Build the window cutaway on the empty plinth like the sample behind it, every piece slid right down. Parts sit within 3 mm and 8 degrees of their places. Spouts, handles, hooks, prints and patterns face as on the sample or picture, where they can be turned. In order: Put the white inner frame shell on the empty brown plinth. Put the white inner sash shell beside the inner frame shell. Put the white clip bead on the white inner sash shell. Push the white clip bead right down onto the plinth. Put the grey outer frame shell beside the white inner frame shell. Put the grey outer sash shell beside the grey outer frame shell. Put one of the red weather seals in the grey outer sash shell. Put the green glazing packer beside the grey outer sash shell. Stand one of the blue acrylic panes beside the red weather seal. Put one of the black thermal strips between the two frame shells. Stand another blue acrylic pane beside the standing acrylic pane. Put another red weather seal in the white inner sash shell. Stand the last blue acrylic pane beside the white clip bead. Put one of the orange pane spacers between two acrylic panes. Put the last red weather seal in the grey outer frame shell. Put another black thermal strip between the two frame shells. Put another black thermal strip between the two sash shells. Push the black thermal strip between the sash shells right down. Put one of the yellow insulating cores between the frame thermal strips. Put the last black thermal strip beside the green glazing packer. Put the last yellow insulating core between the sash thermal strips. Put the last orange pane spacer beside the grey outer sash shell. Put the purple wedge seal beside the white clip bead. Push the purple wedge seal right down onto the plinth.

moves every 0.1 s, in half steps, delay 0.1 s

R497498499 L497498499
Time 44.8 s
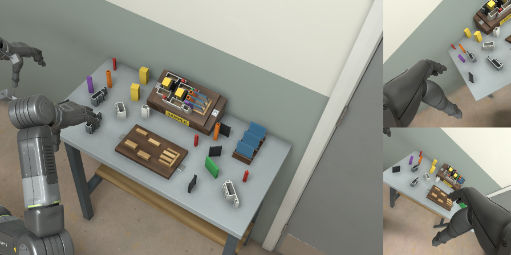C551 R439737430500600500552500585096t515488623i521606624m504606625r487607622l472604602e440732345 L389758504500600500448500415096t515512623i521394624m504394625r487393622l472396602e304733508

B501498500
B504492500
B509483501
B513474501
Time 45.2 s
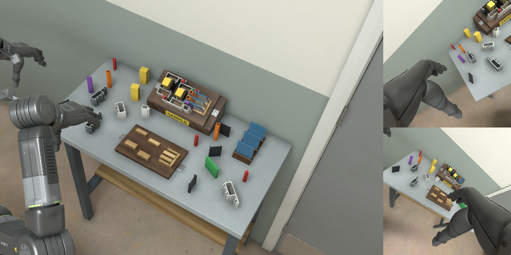C551 R441736430500600500552500585096t515488623i521606624m504606625r487607622l472604602e443732345 L392758504500600500448500415096t515512623i521394624m504394625r487393622l472396602e308733508

B517466502
B521459502
B525452502
B527446502
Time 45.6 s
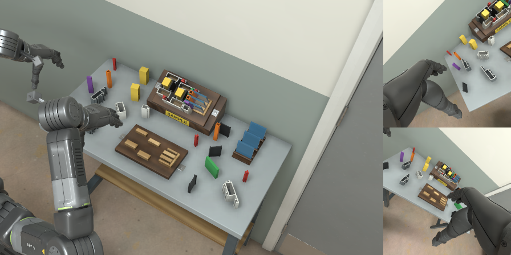C551 R460737429500600500552500586096t515488623i521606624m504606625r487607622l472604602e462732344 L410758503500600500448500414096t515512623i521394624m504394625r487393622l472396602e326733506

B529442502
B531438503
B533436503
B533435503
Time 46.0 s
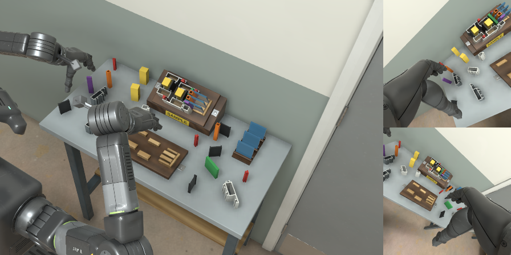C551 R488737428500600500551500586096t515488623i521606624m504606625r487607622l472604602e490732343 L437758501500600500449500414096t515512623i521394624m504394625r487393622l472396602e353733504

B533435502
B532437502
B531439503
B529442503
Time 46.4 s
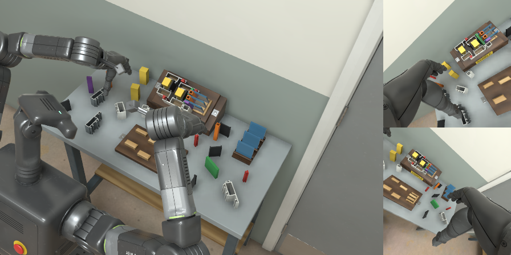C551 R517737426500600500551500586096t515488623i521606624m504606625r487607622l472604602e520732342 L466758500500600500450500414096t515512623i521394624m504394625r487393622l472396602e381733502

B526447502
B523454502
B520461502
B517468502
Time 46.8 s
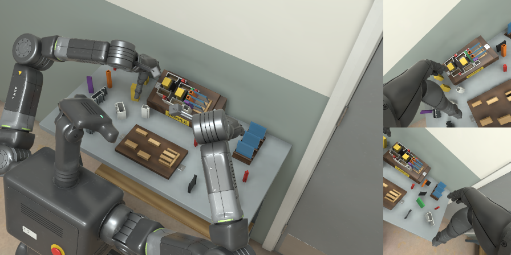C551 R539737426500600500550500587096t515488623i521606624m504606625r487607622l472604602e542732341 L488758499500600500450500413096t515512623i521394624m504394625r487393622l472396602e402733501

R494496500 B513476501
B508484500
B503493500
hold
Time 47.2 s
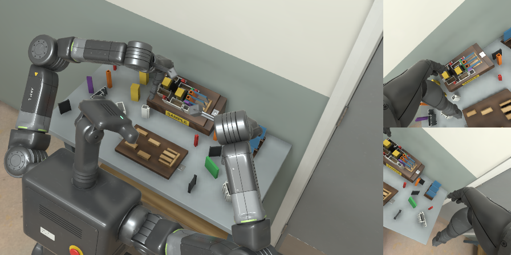C551 R548737426499600500550500587096t515488623i521606624m504606625r487607622l472604602e550732341 L496758498500600500450500413096t515512623i521394624m504394625r487393622l472396602e410733500

hold
hold
hold
hold
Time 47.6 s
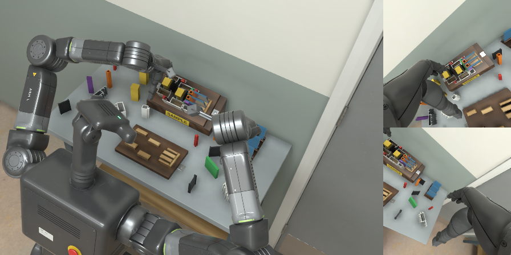C551 R546737426500600500550500587096t515488623i521606624m504606625r487607622l472604602e550732341 L495758498500600500450500413096t515512623i521394624m504394625r487393622l472396602e410733500

hold
hold
hold
R495492498 L497492497e506506504
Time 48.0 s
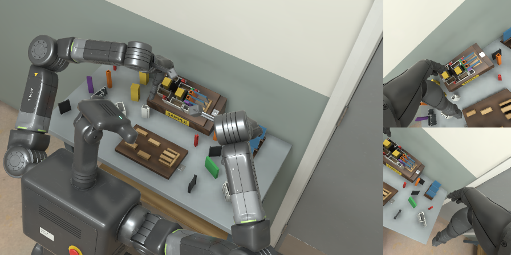C551 R547737426500600500550500587096t515488623i521606624m504606625r487607622l472604602e550732341 L495758498500600500450500413096t515512623i521394624m504394625r487393622l472396602e410733500

R496478495502500499500e491478489 L496476495502500499500e516510508
R494458492e483454481 L495456493e523508510
R493442492e478434479 L495440493e526500505
R493440494e479428485 L496440495e528494499
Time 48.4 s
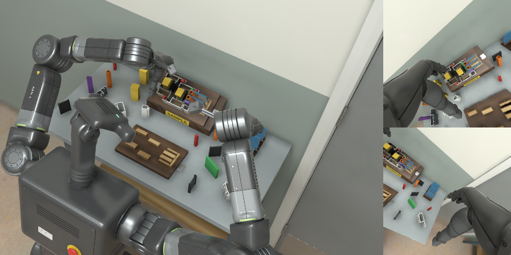C551 R546730424500600501550499587096t515488623i521606624m504606625r487607622l472604602e547724338 L495751497500600501450501413096t515512623i521394624m504394625r487393622l472396602e414734501

R498446501e480430489 L498448501e524494496
R502452506e485436491 L500456504e524498496
R503466507e490442491 L500468506e523504497
R501482508498500501500e495458493 L500486506498500501500e523516499
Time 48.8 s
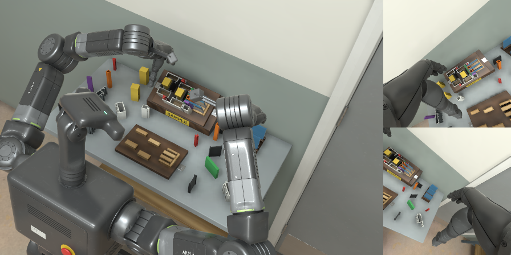C551 R547720425500600501550500587096t515488623i521606624m504606625r487607622l472604602e544711336 L495741498500600500450500413096t515512623i521394624m504394625r487393622l472396602e419733500

R500496504 Le520520501
L499504503
hold
hold
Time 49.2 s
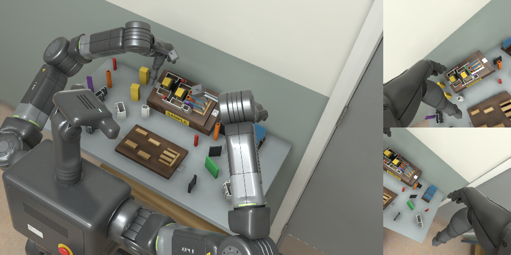C551 R547721426499600500550501587096t515488623i521606624m504606625r487607622l472604602e544709336 L496742499500600499451499413096t515512623i521394624m504394625r487393622l472396602e421736501

hold
hold
Ri499500500m500490500r500497501
Ri497500500m500466493r500476499l501488505
